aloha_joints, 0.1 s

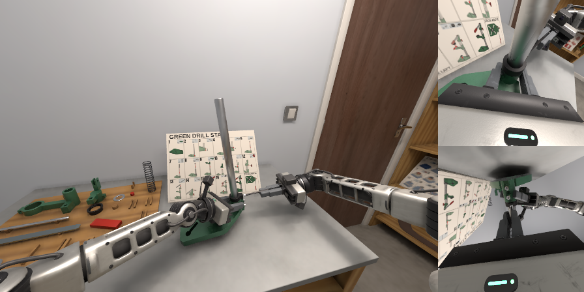R joints 27 79 -43 75 -11 75 69, 436 -378 108, 35 92 -17, -94 34 -8, 4. L joints 71 -6 -93 64 -76 13 -28, 471 -286 73, 18 -92 -33, -97 -22 8, 37. Torso joints 355. Base. Head -27 21. Camera 124 -43 448, 83 -42 -35, -45 -89 0
[1.241, -0.106, -1.620, 1.122, -1.328, 0.221, -0.484, 0.33, 0.467, 1.380, -0.751, 1.304, -0.195, 1.313, 1.211, 0.04, 0.355, 0.000, 0.000, 0.000, -0.469, 0.361]

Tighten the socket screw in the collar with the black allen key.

[1.235, -0.100, -1.606, 1.131, -1.321, 0.229, -0.502, 0.00, 0.496, 1.378, -0.774, 1.297, -0.204, 1.328, 1.403, 0.00, 0.355, 0.000, 0.000, 0.000, -0.469, 0.361]
